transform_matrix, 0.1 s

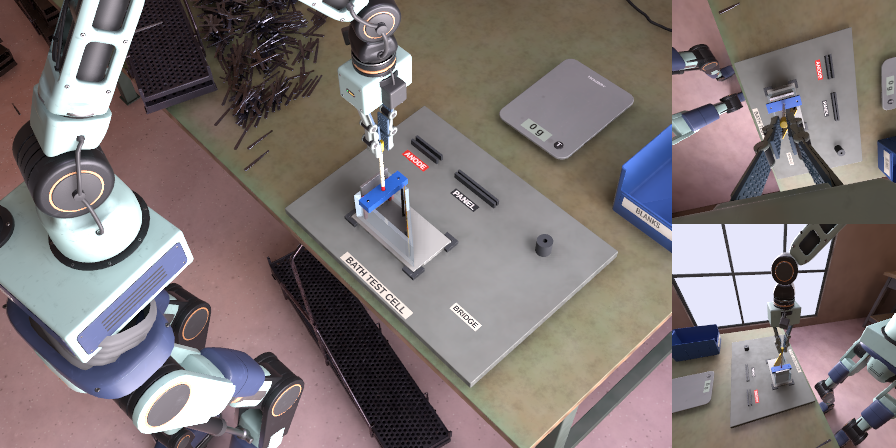R 438 -192 237, 1 2 -100, 99 -16 1, 11. Camera -216 -786 1290, 38 43 -82, 64 -76 -9
matrix: 0.162 0.987 0.009 0.438 0.987 -0.162 0.018 -0.192 0.019 0.006 -1.000 0.237; gripper: 0.011

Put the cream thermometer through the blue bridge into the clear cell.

matrix: 0.161 0.987 0.012 0.439 0.987 -0.162 0.018 -0.191 0.020 0.008 -1.000 0.224; gripper: 0.000
